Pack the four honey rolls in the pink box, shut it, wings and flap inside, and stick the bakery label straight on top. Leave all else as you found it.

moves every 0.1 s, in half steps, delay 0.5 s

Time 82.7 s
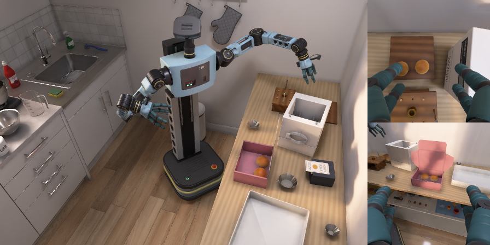C541 R463738537592538487488496401112t519434631i519566631m481566631r481434631e396774593 L681754631543588479461497408079t518548631i519452631m481452631r481548631e607715701

hold
hold
L498502504
L505522516501500502500
L514550532
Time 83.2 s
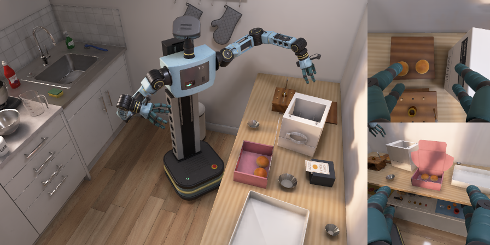C541 R462738537592538487488496401112t519434631i519566631m481566631r481434631e396774593 L680754630544587479461497408079t518548631i519452631m481452631r481548631e607715700

L521580551505500504500
L525600563506498506500
L526612572507498507500
L525616574506498508500
L525618577507498510500
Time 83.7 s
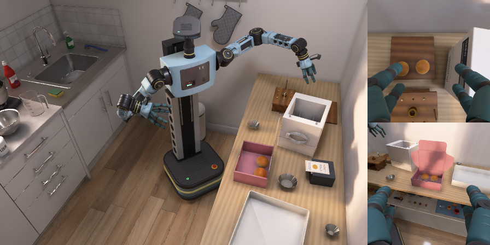C541 R462738537592538487488496401112t519434631i519566631m481566631r481434631e396774593 L680755631543588479461497408079t518548631i519452631m481452631r481548631e607715701

L526616579508498512500
L526614579509496513500
L528608575509496513500
L524596558507498510500
L521580539504498507500
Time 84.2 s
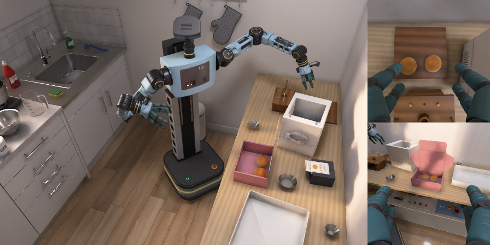C541 R462738537592538487488496401112t519434631i519566631m481566631r481434631e396774593 L685776644539590483462499407079t518548631i519452631m481452631r481548631e606715702

L513552520
hold
hold
hold
hold
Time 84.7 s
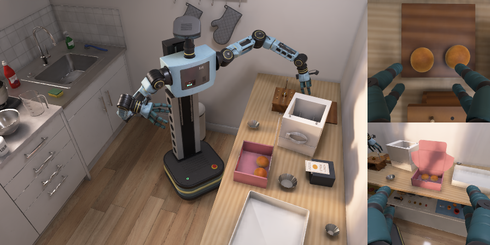C541 R462738537592538487488496401112t519434631i519566631m481566631r481434631e396774593 L691798658531594487464500407079t518548631i519452631m481452631r481548631e610721698

L506518498
L517538496
L524560493
L526566492t500497500i500504500m500504500r500496500
L524562493500500500500i500506500m500506500r500495500
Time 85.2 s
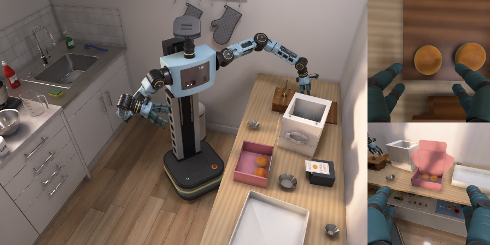C541 R462738537592538487488496401112t519434631i519566631m481566631r481434631e396774593 L692803659531594488464500407079t518548631i519452631m481452631r481548631e611723696

L518552495i500503500m500503500r500497500
L514544496t500497500i500505500m500505500r500495500
L512536497t500499500i500499500m500499500r500499500
L508526497i500499500m500499500
Lm500499500r500501500
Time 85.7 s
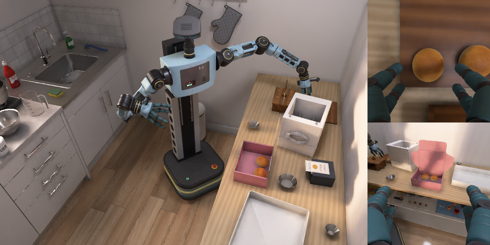C541 R462738537592538487488496401112t519434631i519566631m481566631r481434631e396774593 L696812658530595488464500407076t518546631i519454631m481453631r481546631e614730690

hold
Lt500496500i500505500m500505500r500495500
Lr500495500
Lt500496500i500505500m500505500
Lt500496500i500505500m500505500r500495500
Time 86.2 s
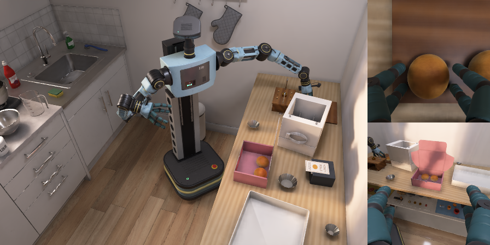C541 R462738537592538487488496401112t519434631i519566631m481566631r481434631e396774593 L699820657530595488464500407071t518544631i519456631m481456631r481543631e616736684

Lt500496500i500505500m500505500r500495500
Lt500495500i500505500m500505500r500495500
Lt500500499i500505500m500499500r500501500
Lt500498500m500504500r500496500
Lt500495499i500509499m500510499r500490499
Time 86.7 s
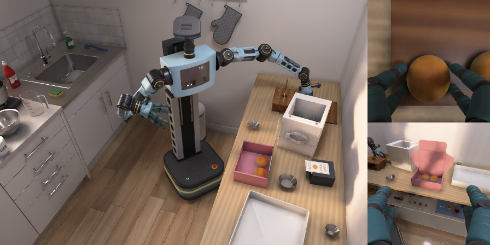C541 R462738537592538487488496401112t519434631i519566631m481566631r481434631e396774593 L699820657530595488464500407062t518539631i519461631m481461631r481538631e616736684

Lt500493500m500511499r500489499
hold
Lm500509499
Lt500496499i500508499
hold
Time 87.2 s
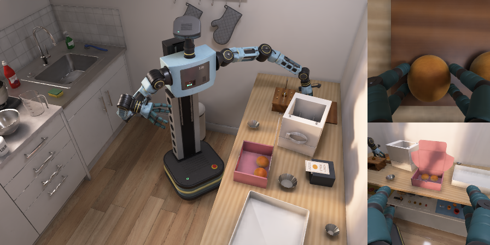C541 R462738537592538487488496401112t519434631i519566631m481566631r481434631e396774593 L699820657530595488464500407055t518537631i519465631m481463631r481536631e616736684

hold
L498470501
L498442501
L497412502
L496396501
L491382497i500505499
L486370490501500497500
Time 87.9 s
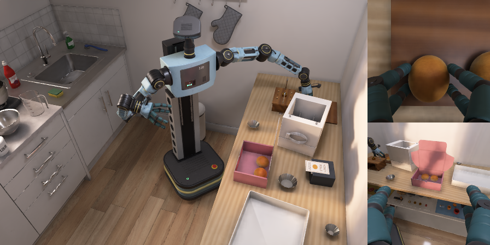C541 R462738537592538487488496401112t519434631i519566631m481566631r481434631e396774593 L699819657530595488464500407052t518535631i519467631m481465631r481535631e616736685

L477362487499500496500t500497500
L467358483500498493500
L457360483500498493500e467454548
L447364482499498491500e465462549
L437370484497500492500e459460551
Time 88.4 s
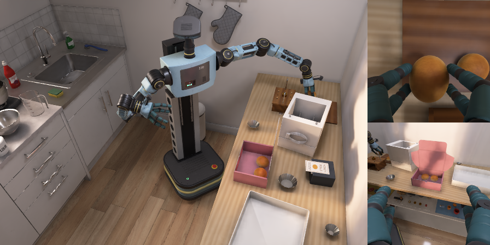C541 R462738537592538487488496401112t519434631i519566631m481566631r481434631e396774593 L698800656531594488464500407050t518534630i519468631m481465631r481534631e613727692

L430380489496500491500
L432398495494500492500i500504500
L440422499496500493500
L458450502
hold
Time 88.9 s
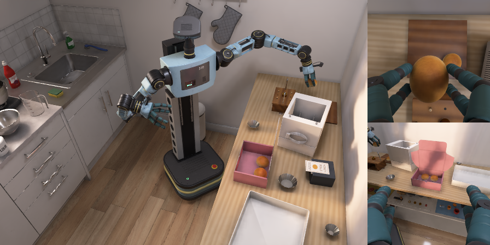C541 R462738537592538487488496401112t519434631i519566631m481566631r481434631e396774593 L689771653537592489465502406049t518534631i519468630m481466631r481534631e607718702

hold
hold
hold
hold
B500497500
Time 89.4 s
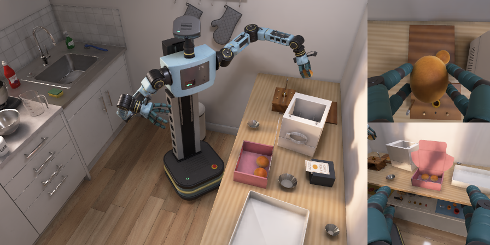C541 R462738537592538487488496401112t519434631i519566631m481566631r481434631e396774593 L680758652541590487465502406049t518533631i519468631m481466631r481534631e599712709

B500490499
B500480498
B501468497
B501457497
B501448496
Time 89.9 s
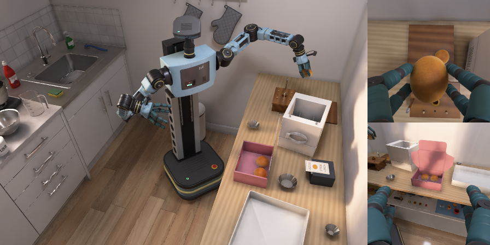C541 R462738537592538487488496401112t519434631i519566631m481566631r481434631e396774593 L680758652540591487465501406048t518533631i519469631m481466631r481533631e599712709

B501441495
B501436495
B501432495
B501429494
B501429494
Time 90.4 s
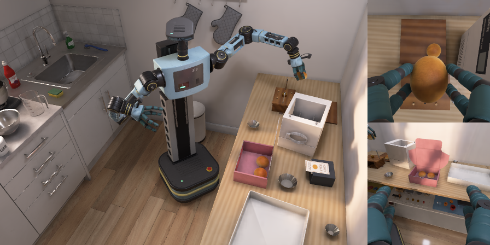C541 R445738529592538486487496401112t519434631i519566631m481566631r481434631e380774587 L664758642540591486464501407048t518533631i519469631m481466631r481533631e584712700

B501430494
B501434495
B501439495
B501447496
B501455496
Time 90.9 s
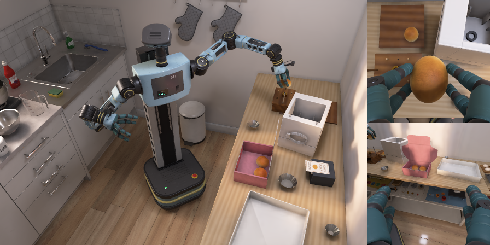C541 R408738513591537484485496401112t519434631i519566631m481566631r481434631e348774573 L630758621540591485462502407048t518533631i519469631m481466631r481533631e554712682

B500465497
B500475498
B500486499
hold
hold
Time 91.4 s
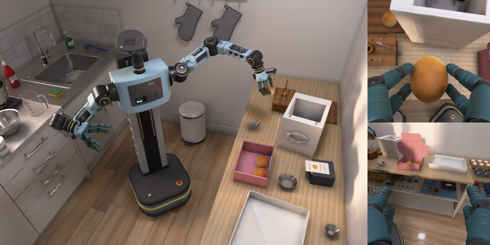C541 R382738502591537483483496401112t519434631i519566631m481566631r481434631e320774562 L605758607540590485461502408048t518533631i519469631m481466631r481533631e528712668

hold
hold
hold
hold
hold
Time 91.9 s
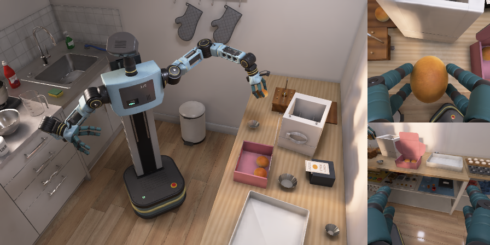C541 R376738500591538483483496402112t519434631i519566631m481566631r481434631e313774559 L599758604539591485461502408048t518533631i519469631m481466631r481533631e522712664

Lr500493498
hold
hold
Lr500493499
hold
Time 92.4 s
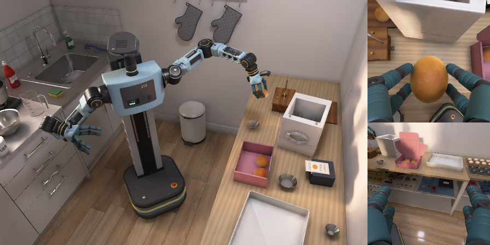C541 R376738500591538483483496402112t519434631i519566631m481566631r481434631e313774559 L600758604539591485461502408048t518533631i519469631m481466631r481533631e522712664

Lt500499500
L498500497
L491512475
L482524447501500502500
L473540415
L465550393502500503500
L459556381
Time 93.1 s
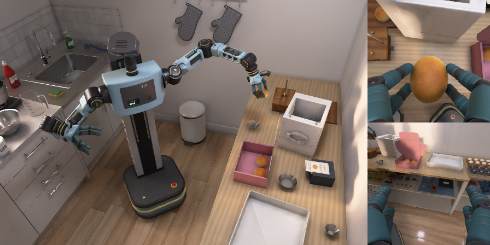C541 R376738500591538483483496402112t519434631i519566631m481566631r481434631e313774559 L600758604539591485461501408048t518533631i519469631m481466631r481533630e522712664

L456556376
L453556375499500503500
L451554374501500504500
L448554374501500504500
L448552374501498504500
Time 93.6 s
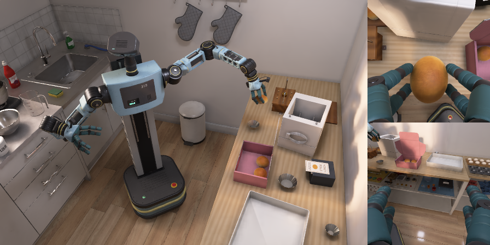C541 R376738500591538483483496402112t519434631i519566631m481566631r481434631e313774559 L595766588538591486461502408048t518533631i519469631m481466631r481533630e528716657

L446552375
L444550376501498504500
L440548377501498504500
L438546378499498506500
L438546378e490550387
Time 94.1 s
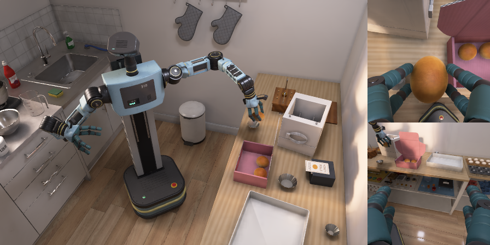C541 R376738500591538483483496402112t519434631i519566631m481566631r481434631e313774559 L587776565536592487461502408048t518533631i519469631m481466631r481533630e537729641

L437548379501498504500e480542383
L436548382501498504500e473536383
L438550388501498504500e465534386
L448552407499498503500e466526405
L464550431499498503500
